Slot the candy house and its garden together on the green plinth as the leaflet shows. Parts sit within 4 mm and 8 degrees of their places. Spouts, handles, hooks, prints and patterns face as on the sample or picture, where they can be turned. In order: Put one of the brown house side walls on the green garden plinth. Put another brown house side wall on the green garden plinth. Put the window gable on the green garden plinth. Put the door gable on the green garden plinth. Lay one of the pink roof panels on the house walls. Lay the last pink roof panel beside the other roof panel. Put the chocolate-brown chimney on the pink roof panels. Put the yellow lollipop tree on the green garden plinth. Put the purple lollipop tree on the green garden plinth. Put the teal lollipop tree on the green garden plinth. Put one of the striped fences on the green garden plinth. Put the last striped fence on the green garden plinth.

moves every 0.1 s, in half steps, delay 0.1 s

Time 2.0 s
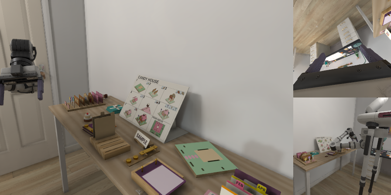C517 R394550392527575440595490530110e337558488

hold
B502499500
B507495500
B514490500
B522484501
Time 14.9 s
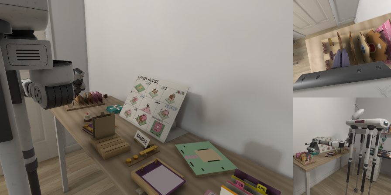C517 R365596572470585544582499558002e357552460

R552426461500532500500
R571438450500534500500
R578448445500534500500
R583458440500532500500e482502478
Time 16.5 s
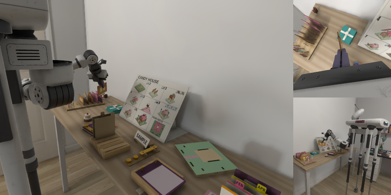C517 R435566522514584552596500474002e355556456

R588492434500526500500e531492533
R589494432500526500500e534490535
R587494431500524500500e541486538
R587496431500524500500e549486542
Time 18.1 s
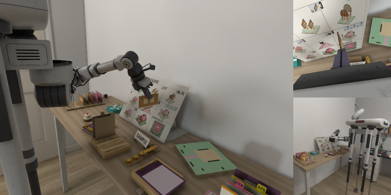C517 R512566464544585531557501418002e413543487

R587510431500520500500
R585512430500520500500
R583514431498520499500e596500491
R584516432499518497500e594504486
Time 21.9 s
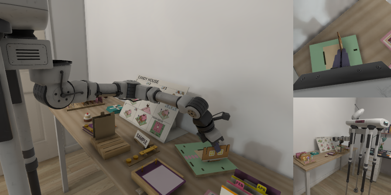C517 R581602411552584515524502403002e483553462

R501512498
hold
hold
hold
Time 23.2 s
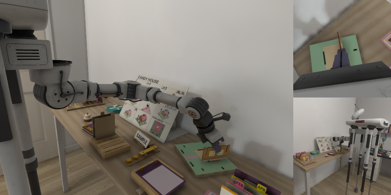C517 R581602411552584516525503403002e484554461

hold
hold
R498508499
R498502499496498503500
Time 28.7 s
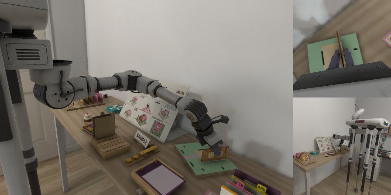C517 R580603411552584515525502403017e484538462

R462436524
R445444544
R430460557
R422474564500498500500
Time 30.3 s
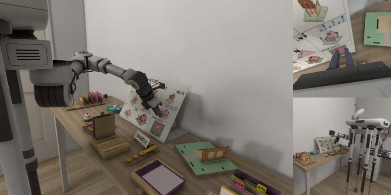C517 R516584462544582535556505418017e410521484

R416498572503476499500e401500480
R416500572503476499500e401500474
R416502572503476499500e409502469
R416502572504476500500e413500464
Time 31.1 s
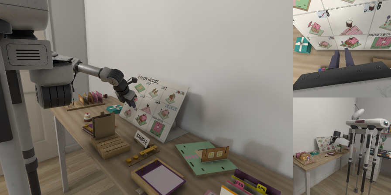C517 R478585492530580552582507443017e371522469

R414502571503474499500
R415502570503474499500
R415504570503474499500
R414504571503474499500
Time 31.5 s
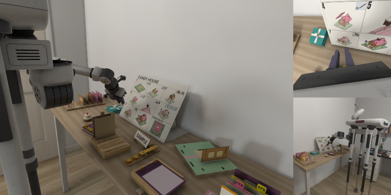C517 R459585507520578559591507460017e359523460

R414504571504474500500e465512467
R415504570504472500500
R415506570503472499500
R415506570503472499500
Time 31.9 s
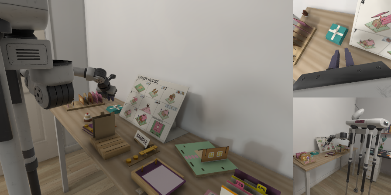C517 R440586522508577563597507479017e353525453

R415506570503472499500
R415506570504472497500e494500490
R413508569504470497500e499484493
R413506569504470500500e503486499
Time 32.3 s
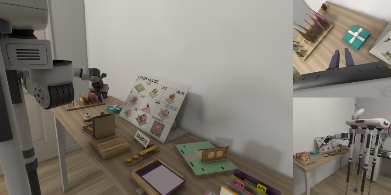C517 R421587537496576565600506500017e351524451

R413506569504470500500
R416508568503468499500
R414510567503468499500
R414510567505466498500
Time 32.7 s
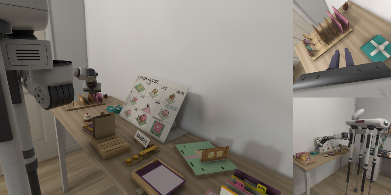C517 R402589552481574564597505523017e352526453

R414512567505464498500
R421514561503464499500
R435512551503466499500
R450510538504472500500
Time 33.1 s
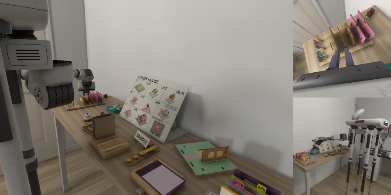C517 R384591565466573559588502548017e357530459

R467510526504478500500
R480512517503484499500
R488514514e508520511
R493512510500498500500
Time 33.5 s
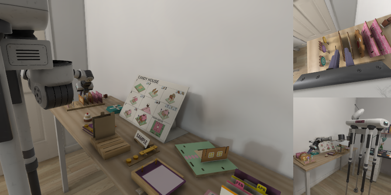C517 R377594571457572555580501560017e360533462

hold
R499502502
hold
R500500500
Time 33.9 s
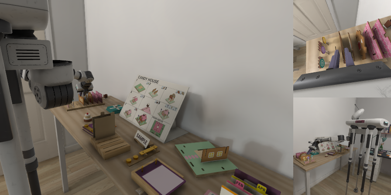C517 R377595572457572555580501561017e360534463

R495508506
R484524519
R477536529
R477538529
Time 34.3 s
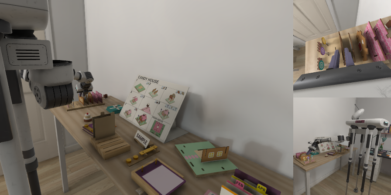C517 R374598574457572555580501561017e361537464

R481528522
R490514511
hold
hold
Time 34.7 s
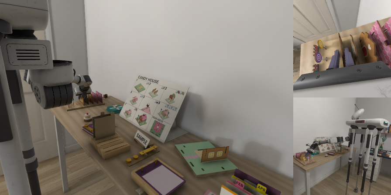C517 R371603578457572555580501560017e363540466

hold
R500500500500500500483
hold
hold
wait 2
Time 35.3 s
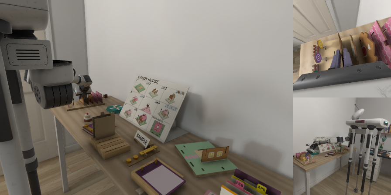C517 R371603578457572555580501560002e363540466

hold
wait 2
R500478500
R504456495
R525452472
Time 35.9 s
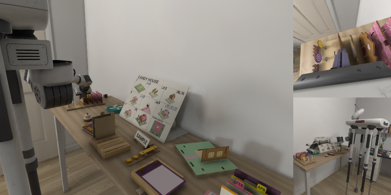C517 R371600578457571555580501560002e362537465

R550464444
R564470429
R571474423e487476485
R572478422e492482489
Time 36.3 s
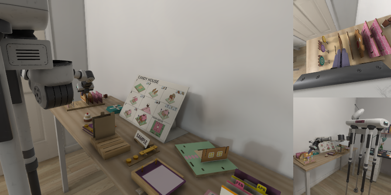C517 R382592566457571556580501560002e358530461

R574480421e495478491
R574482421e500478496
R574484421499498502500e507482504
R574484421e512484508
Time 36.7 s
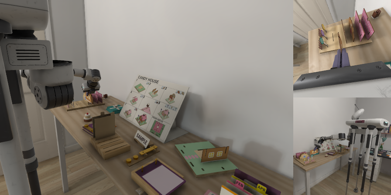C517 R399588549457571556580501560002e358526460

R576484422500500500500e518488513
R578484422e519490516
R578486422500502500500
R577488424500508500500
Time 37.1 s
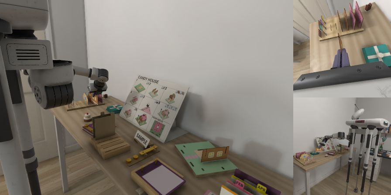C517 R415585533457571556580501560002e362523463

R580488423500514500500
R580488423500518500500e530494521
R581488426498522499500e531496522
R583490427497526501500e539494526
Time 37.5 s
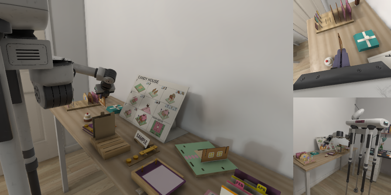C517 R433582517464571561586501551002e369521467

R584488428499528502500e541494529
R584490428500530500500
R584490428498530499500e557472525
R584492428498532499500e568452520
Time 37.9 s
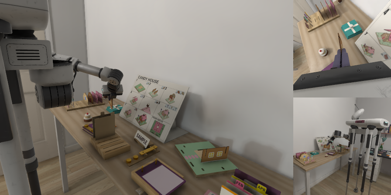C517 R451580501477571567595502531002e379518473

R584492428500534500500e572468522
R586494429500534500500
R588494429498536499500
R589494428498538499500
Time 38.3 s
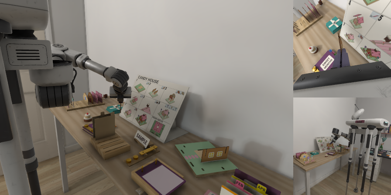C517 R470578486494571570600502507002e395513479

R589494428498538499500e582500518
R588496429500538500500e583504516
R588498434500538500500e581504513
R588498434500538500500e581502508
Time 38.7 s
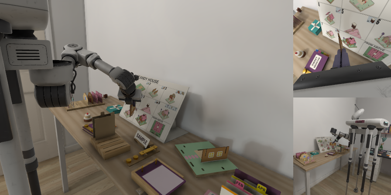C517 R490577471514571569598502478002e414513482

R586498433498538499500e575508506
R585500435498538499500e567524508
R584502438498540499500e564522500
R584504438500540500500e561510499
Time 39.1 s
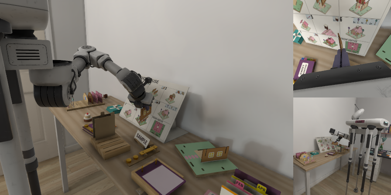C517 R509577457533572561588502452002e429516483

R583504440500538500500e561508494
R584506441500538500500e559512493
R584506443498538499500
R583508445498540499500
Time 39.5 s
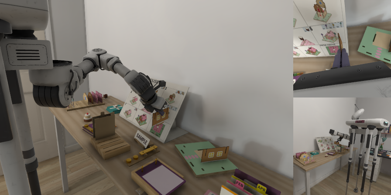C517 R527578444548572549570502429002e443518482

R584512447498540499500
R586516451500538500500
R589520455501538498500
R592526458499538497500
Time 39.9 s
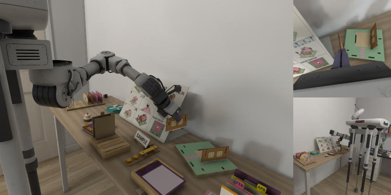C517 R546581433560572533547502412002e454522479

R595532466498536499500e542516487
R591542482498526499500
R584548501500514500500
R565552516
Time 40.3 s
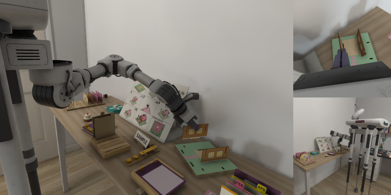C517 R566589427567572519526501403002e464527475

R548548526
R525538521
R509530513
R501518507
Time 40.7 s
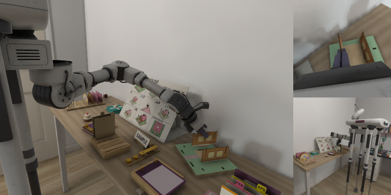C517 R575598431567572518525501403002e467533474

R501508503
R500502500
R500502500
hold
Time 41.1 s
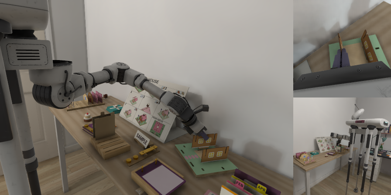C517 R575600432567572518525501403002e468533474

hold
hold
R499506502
R501510503
R502512501
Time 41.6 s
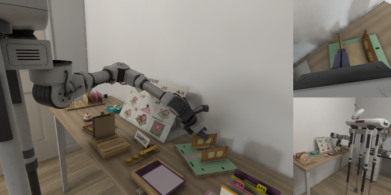C517 R575601432567572518525501403002e468534474

R500512500
hold
R500504500
hold
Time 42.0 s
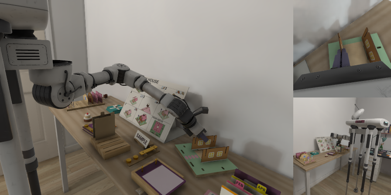C517 R575602432567572518525501403002e468535474

hold
R500508500
R500514500
R500516500
R502514501
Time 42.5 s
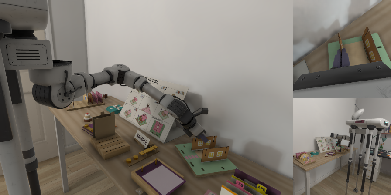C517 R575604432567572518525501403002e468536474

hold
hold
R500516500
R500522500502500501500
hold
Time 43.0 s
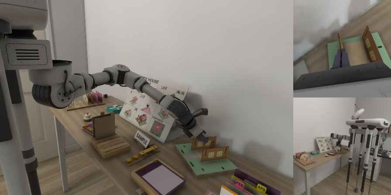C517 R575604432567572518525502403002e468536474

hold
R500514500499500502515
R500506500
R500504500
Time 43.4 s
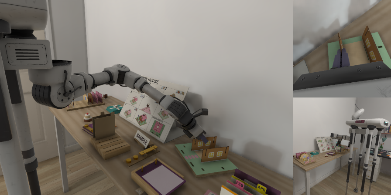C517 R575604432567572519525502403002e468536474

hold
hold
hold
hold
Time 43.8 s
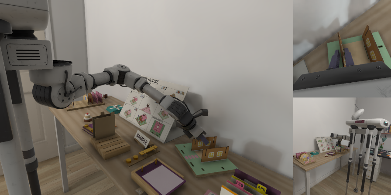C517 R575604432567572519525502403017e468536474

hold
R494472499
R487444500500498500500
R475426510498486499500
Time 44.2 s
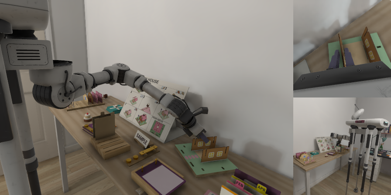C517 R573599432567572519525502403017e467532474

R464426527497472501500
R448436543497464501500e464464514
R432448556496462500500
R424460565495462502500
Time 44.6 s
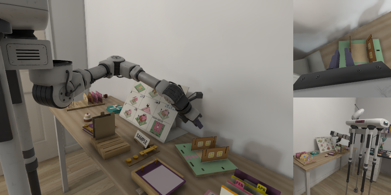C517 R562585440561573532548499412017e459524477

R417468569495462502500
R414474571496462500500
R410480574497464501500
R410484574497466501500
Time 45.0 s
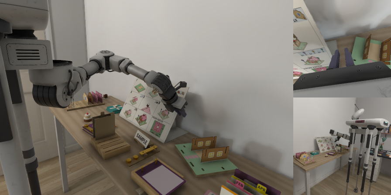C517 R544578455550574545570497428017e444518481

R410488574497466501500e420492514
R411490572495466502500
R411492572495468502500
R409494571497468501500
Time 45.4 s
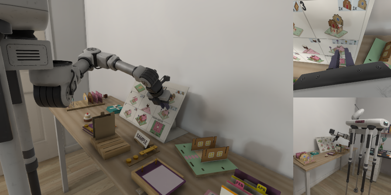C517 R524576470537576553585495448017e426516483

R409496571497468501500
R409496571497470501500
R409498571497470501500e415502492
R409498571496470500500e415506487
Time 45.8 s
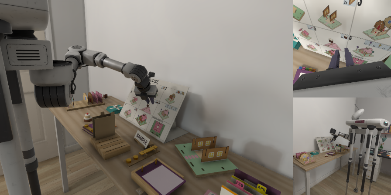C517 R504575485524577559595494469017e407515482

R410500570496472500500e420504481
R410502570496472503500e424502478
R412502571497472501500e429502476
R412502571497472501500e432504476
